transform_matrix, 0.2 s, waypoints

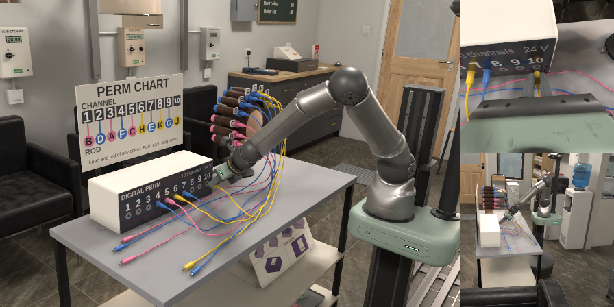R 326 -511 863, 0 -71 -71, -100 -1 0, 12. Base. Camera 1343 374 1429, -74 -59 -32, -64 77 4
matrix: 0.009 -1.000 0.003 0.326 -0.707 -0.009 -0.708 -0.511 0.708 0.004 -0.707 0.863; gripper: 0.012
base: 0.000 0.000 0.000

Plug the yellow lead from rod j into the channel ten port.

matrix: 0.009 -1.000 0.005 0.327 -0.706 -0.010 -0.708 -0.526 0.708 0.003 -0.706 0.863; gripper: 0.000
base: -0.001 0.000 0.000
